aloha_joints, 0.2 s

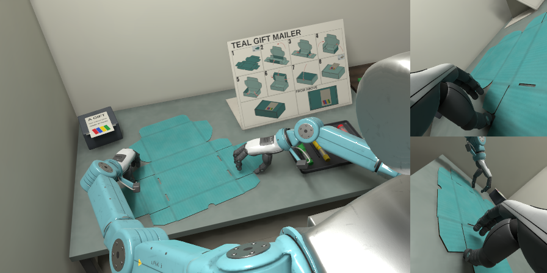R joints 48 5 -45 64 63 -47 -39, 562 57 872, 13 27 -95, 41 86 31, 39, tips 15 20 124, 21 74 125, 4 75 125. L joints 49 31 -16 42 76 -45 -55, 662 393 872, 29 -11 -95, -88 36 -31, 37, tips 12 -22 124, 21 -74 125, 4 -74 125. Torso joints 343. Base. Camera -122 323 1666, 73 -15 -67, -27 -96 -7
[0.862, 0.546, -0.284, 0.739, 1.324, -0.778, -0.962, 0.39, 0.012, -0.022, 0.124, 0.021, -0.074, 0.125, 0.004, -0.074, 0.125, 0.841, 0.090, -0.793, 1.117, 1.101, -0.813, -0.685, 0.40, 0.015, 0.020, 0.124, 0.021, 0.074, 0.125, 0.004, 0.075, 0.125, 0.343, 0.000, 0.000, 0.000]

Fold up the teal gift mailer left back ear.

[0.832, 0.548, -0.286, 0.781, 1.316, -0.770, -0.933, 0.42, 0.017, -0.018, 0.124, 0.021, -0.074, 0.125, 0.004, -0.074, 0.125, 0.839, 0.076, -0.795, 1.096, 1.103, -0.800, -0.699, 0.42, 0.015, 0.019, 0.124, 0.021, 0.074, 0.125, 0.004, 0.074, 0.125, 0.342, 0.000, 0.000, 0.000]
